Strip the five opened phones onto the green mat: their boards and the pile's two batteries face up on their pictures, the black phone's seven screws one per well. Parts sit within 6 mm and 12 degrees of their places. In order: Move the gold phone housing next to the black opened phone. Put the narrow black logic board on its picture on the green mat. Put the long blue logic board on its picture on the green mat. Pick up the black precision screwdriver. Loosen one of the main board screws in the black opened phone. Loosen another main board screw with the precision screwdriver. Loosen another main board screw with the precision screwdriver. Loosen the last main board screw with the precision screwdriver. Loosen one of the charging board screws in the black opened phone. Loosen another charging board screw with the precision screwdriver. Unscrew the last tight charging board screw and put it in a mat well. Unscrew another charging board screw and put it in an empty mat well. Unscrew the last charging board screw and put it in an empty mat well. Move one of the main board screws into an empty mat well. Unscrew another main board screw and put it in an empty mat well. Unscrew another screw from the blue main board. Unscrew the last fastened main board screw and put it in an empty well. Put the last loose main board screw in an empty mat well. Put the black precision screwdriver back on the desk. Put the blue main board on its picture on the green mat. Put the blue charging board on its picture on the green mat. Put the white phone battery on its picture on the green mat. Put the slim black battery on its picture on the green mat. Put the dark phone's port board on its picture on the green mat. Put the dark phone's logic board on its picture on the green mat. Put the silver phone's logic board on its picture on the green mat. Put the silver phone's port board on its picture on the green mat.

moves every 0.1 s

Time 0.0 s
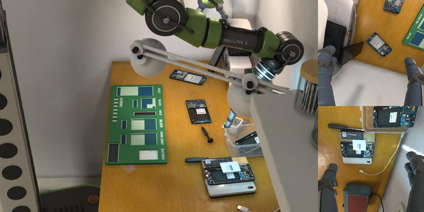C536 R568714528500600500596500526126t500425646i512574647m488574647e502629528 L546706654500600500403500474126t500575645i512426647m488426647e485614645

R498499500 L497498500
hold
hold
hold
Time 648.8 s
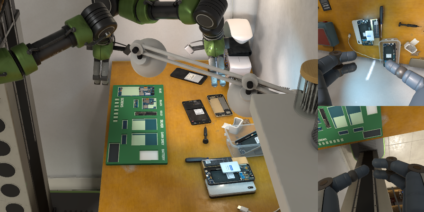C536 R459696551494600499494499400005t500488629i512510630m488511631e387651489 L543695545515595471510528596048t500533629i512468630m488468631e464650595

hold
hold
hold
hold
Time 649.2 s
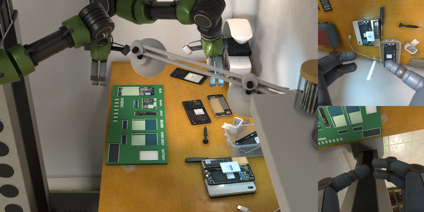C536 R458696551494600500494499400005t500488629i512510630m488511631e387651489 L543695545515595471510527596048t500533629i512468630m488468631e464650595

hold
hold
hold
R498501500 L498501501
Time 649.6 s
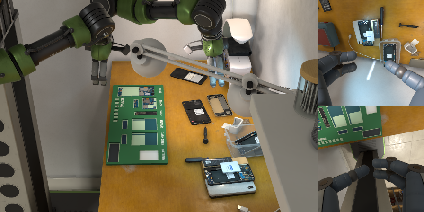C536 R458696551494600500494499400005t500488629i512510630m488511631e387651489 L543695545515595471510527596048t500533629i512468630m488468631e464650595

R499506501e501507501 L499506501e500506500
R500512501e501513501 L500512501e501513500
R500519502e501521501 L500519501e501520500
R499524501e500524500 L499524501e500524500
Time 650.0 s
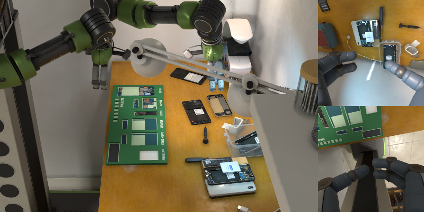C536 R458701551494600500494499400005t500488629i512510630m488511631e387655489 L543700545515595471510527596048t500533629i512468630m488468631e464654595

R499530501e500526499 L499529501e499526501
R498532500e499526500 L498531501e499527501
R499530501e500526500 L499529501e500527500
R499527501e500526500 L499527501e500526500
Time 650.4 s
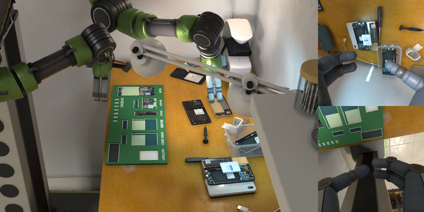C536 R458711551494600499494499400005t500488629i512510630m488511631e387663489 L543710545515595471510527596048t500533629i512468630m488468631e464663595

R499524501e500526500 L499524501e500526500
R499525501e500526500 L499524501e500526500
R499526501e500526500 L499525501e500526500
R499526501e500526500 L499525501e500526500
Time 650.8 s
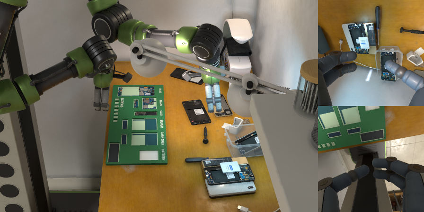C536 R458720551494600500494499400005t500488629i512510630m488511631e387672489 L543719545515595471510527596048t500533629i512468630m488468631e464672595

R499526501e500526501 L499526500e500526500
R499524501e500527501 L499525500e501526500
R499525501e500527501 L499525500e500526500
R499525501e500527501 L499525501e500526500
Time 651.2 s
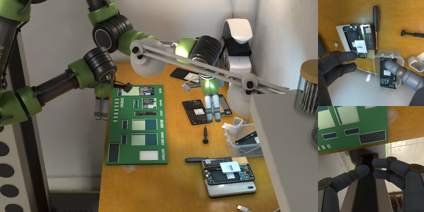C536 R458729551494600500494499400005t500488629i512510630m488511631e387681489 L543728545515595471510527596048t500533629i512468630m488468631e464681595

R499526501e500526500 L499525501e500526500
R499526501e500526500 L499525501e500526500
R499525500e500526501 L499524501e501526500
R499526500e500527501 L499526501e500526500
